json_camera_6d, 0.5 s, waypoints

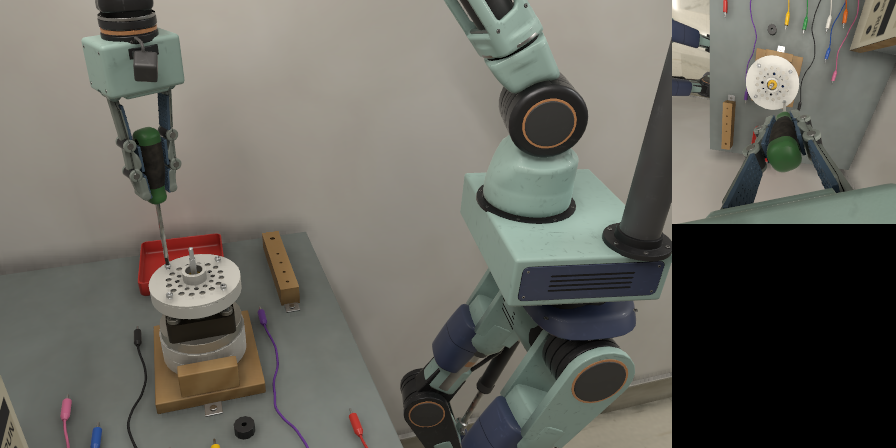R -236 -59 785, 0 87 50, -75 33 -57, 26. Base. Camera 642, 0 -86 -51
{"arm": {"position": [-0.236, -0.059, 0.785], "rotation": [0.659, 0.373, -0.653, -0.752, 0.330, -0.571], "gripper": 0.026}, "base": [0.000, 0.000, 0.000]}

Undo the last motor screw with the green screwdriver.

{"arm": {"position": [-0.236, -0.058, 0.790], "rotation": [0.998, -0.036, 0.051, 0.062, 0.500, -0.864], "gripper": 0.000}, "base": [0.000, 0.000, 0.000]}
